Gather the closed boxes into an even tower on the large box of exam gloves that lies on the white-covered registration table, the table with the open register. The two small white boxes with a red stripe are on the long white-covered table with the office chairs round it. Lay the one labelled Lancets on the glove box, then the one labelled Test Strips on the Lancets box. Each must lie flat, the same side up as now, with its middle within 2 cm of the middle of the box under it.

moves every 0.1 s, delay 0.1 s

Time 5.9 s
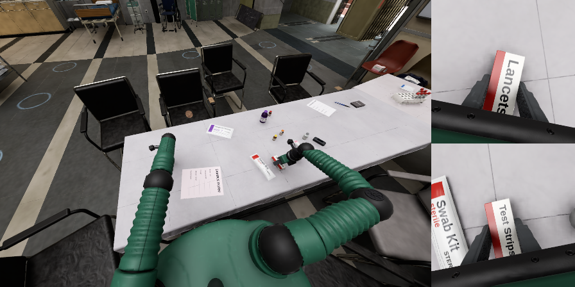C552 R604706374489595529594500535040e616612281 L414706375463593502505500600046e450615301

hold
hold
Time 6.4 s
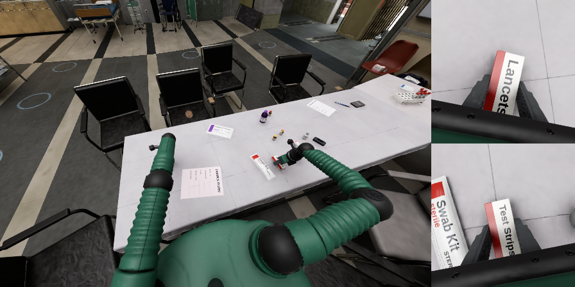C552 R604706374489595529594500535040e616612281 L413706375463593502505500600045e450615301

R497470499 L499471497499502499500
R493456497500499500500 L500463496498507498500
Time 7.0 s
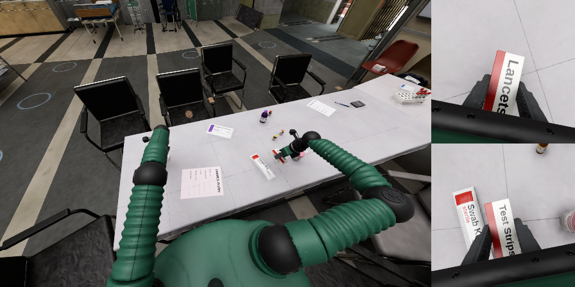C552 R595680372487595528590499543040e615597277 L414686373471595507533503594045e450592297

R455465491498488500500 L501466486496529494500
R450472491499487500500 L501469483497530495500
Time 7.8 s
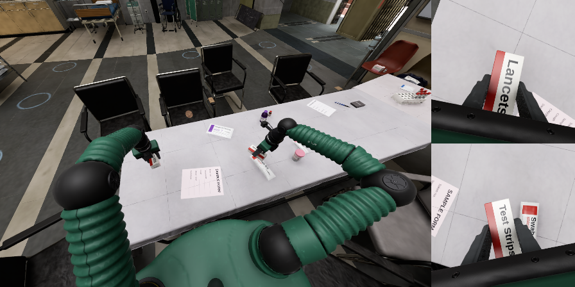C552 R552665366479596519568500574040e607586287 L415666356494598520594499534045e436561276

R444495490500487501500 L500492468503530498500
R444496490500487501500 L500494467504530498500
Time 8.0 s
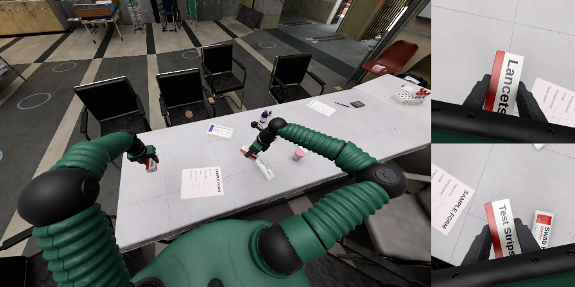C552 R540664364477596517560500580040e604585292 L415665349500597523599497512045e432557269

R445496489501487501500 L500495466505530499500
R445496489501488501500e481503527 L499496464506529499500
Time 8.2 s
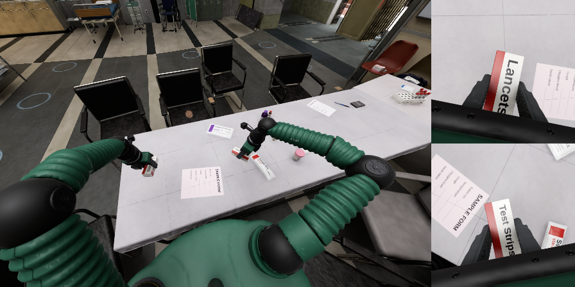C552 R529664362475596515552500585040e601585297 L415664342506596526599497490045e429553262

R445497490501489501500 L499496463507528499500
R450498491501490502500 L500497465507525500500
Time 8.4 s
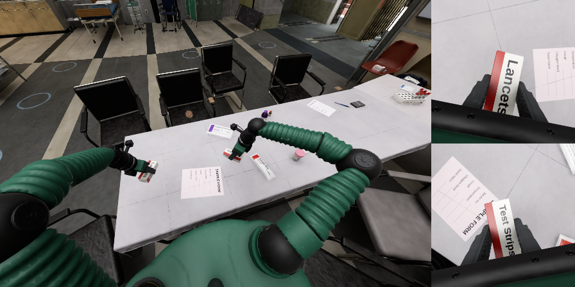C552 R517663361474595513545500589040e596585304 L415663335511595529595498470045e425550255

R459498492501493502500 L500498470506520500500
R477498495500496501500 L500499481503512500500
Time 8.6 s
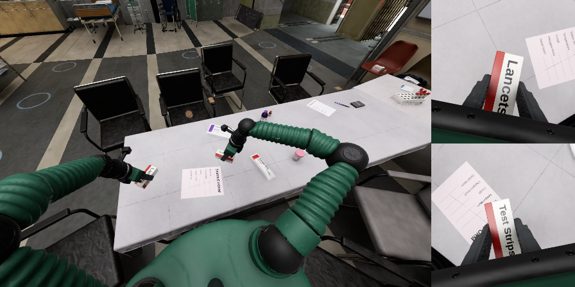C552 R508663359472595512540500592040e592585308 L416663328515594532589500455045e423549249

R492498498
hold
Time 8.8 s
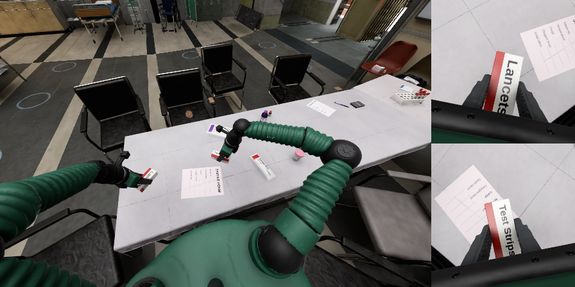C552 R506663359471595512538500592040e591586309 L416663327517593532588501452045e423549248

R501499499
hold
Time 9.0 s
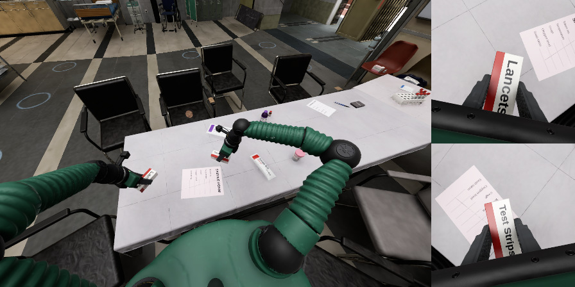C552 R506663359471595512539500592040e591586309 L416663327517593531588500452045e422549248

B498500497
B492500487
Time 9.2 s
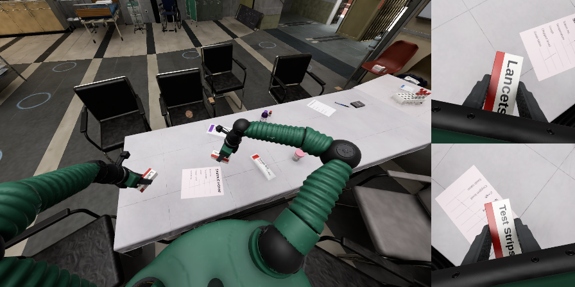C552 R506663359471595512539500592040e591586309 L416663327517593531588500452045e423549248

B484500473
B477501459
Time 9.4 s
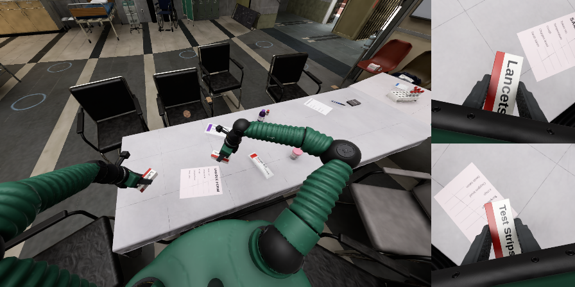C552 R507664358472595511539501592040e592585308 L416664326517593531588500452045e424549247

B470501448
B464501439
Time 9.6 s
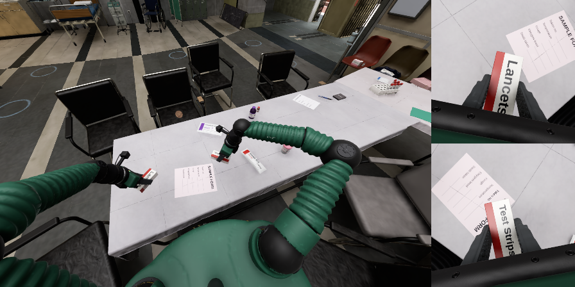C552 R507663358471595512539500592040e591585308 L416663326517593531588500452045e423548247

B460502432
B459503428
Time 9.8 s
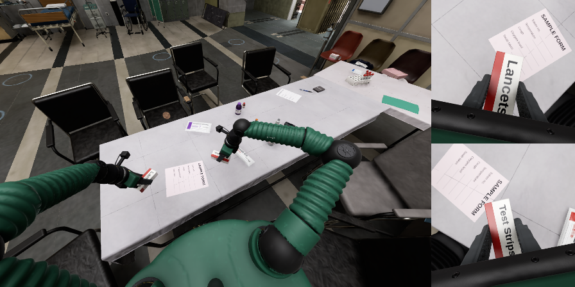C552 R506663358471595512539501592040e587585313 L415663326517593531588500452045e421548247

B459502429
B460502432
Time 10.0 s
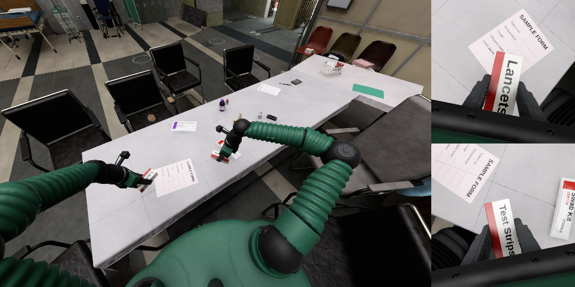C552 R506663359471595512539500592040e590586309 L415663327517593531588500452045e422549248

L498499499 B463502437
B469501446
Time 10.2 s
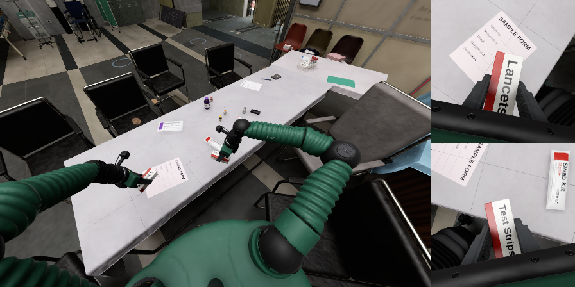C552 R506663359471595512539500592040e590586309 L415663327517593531588501452045e421549248

B476500458
B483500470
